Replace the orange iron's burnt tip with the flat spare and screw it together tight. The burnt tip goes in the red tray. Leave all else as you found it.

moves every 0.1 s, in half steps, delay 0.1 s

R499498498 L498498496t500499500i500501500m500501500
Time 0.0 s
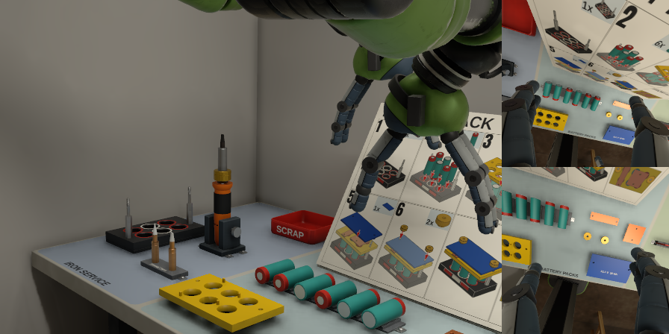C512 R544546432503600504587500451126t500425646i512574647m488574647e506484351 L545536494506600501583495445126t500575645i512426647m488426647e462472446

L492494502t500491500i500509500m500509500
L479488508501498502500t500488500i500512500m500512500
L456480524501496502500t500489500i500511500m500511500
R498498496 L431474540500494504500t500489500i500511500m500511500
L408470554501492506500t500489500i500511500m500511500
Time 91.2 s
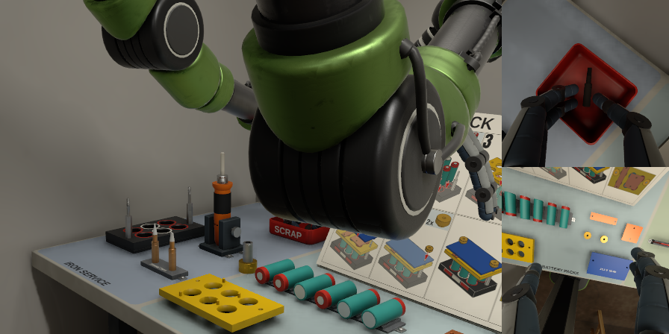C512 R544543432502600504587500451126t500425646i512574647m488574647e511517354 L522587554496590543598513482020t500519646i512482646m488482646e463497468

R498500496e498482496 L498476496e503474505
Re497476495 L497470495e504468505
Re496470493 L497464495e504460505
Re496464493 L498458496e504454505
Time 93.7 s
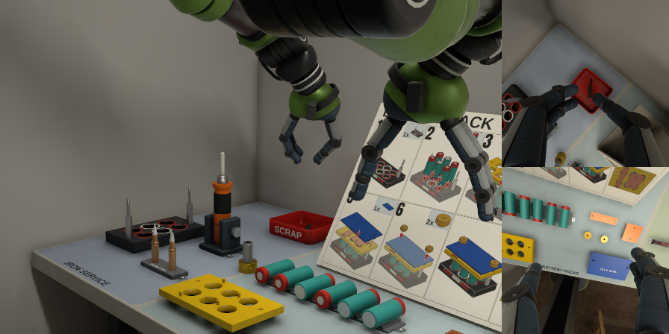C512 R544543432502600504587500451126t500425646i512574647m488574647e508486349 L522553554496590542598513482020t500519645i512482646m488482646e463465467

L445446447487492500500
L422456427485490501500
L407468414482490500500
L398488405482490500500
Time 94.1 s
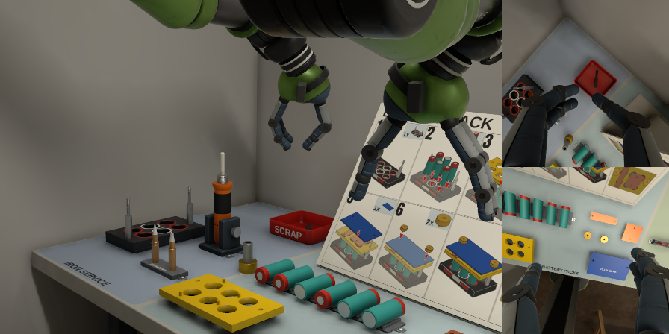C512 R544543432502600504587500451126t500425646i512574647m488574647e508486349 L515545547495593536598511485019t500518645i512483646m488482646e454476457

L396502401480488501500
L396516401480488501500
L397524403480488501500
L398532405480490501500
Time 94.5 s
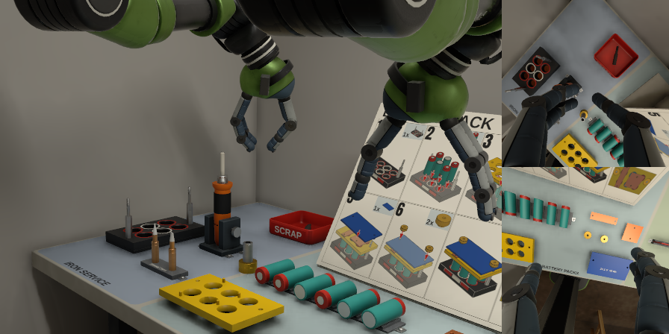C512 R544543432502600504587500451126t500425646i512574647m488574647e508486349 L498545531493596526599510490019t500518645i512483646m488482646e443486442

R501498497 L401538406480490501500
L404548409480490501500
L407556410480488501500
L413570418480488501500
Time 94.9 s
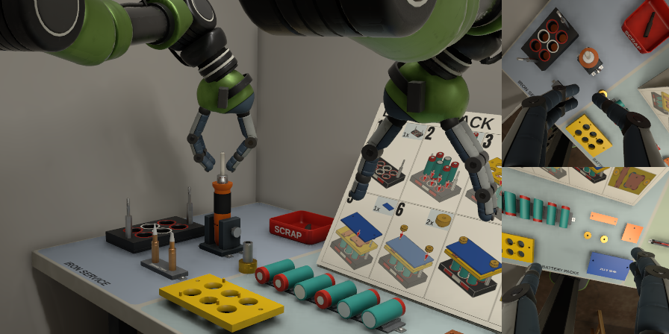C512 R544543432502600504587500451126t500425646i512574647m488574647e508486349 L483550517492598516599509494019t500518645i512483646m488482646e433491429

L422580427480490501500
L442580444485492501500
L465568464489494501500
L482546482494496501500
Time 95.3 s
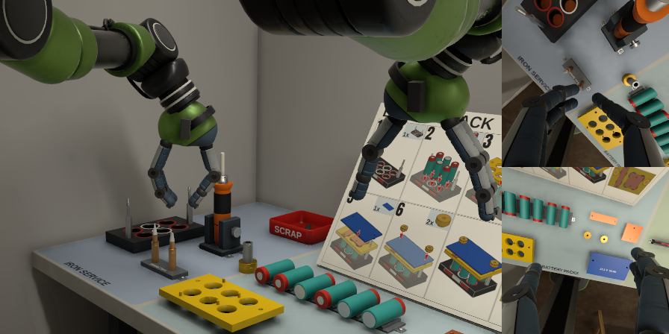C512 R544543432502600504587500451126t500425646i512574647m488574647e508486349 L468564503492600503600508500019t500518645i512483646m488482646e428493420

hold
hold
hold
hold
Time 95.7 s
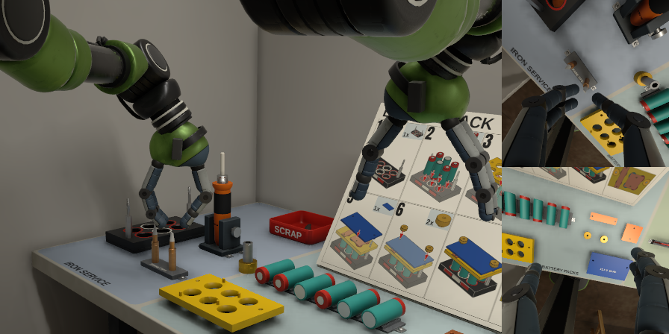C512 R544543432502600504587500451126t500425646i512574647m488574647e509486350 L466570501491600500600509502019t500518645i512483646m488482646e428493420

hold
hold
L502500499
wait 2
L499498498
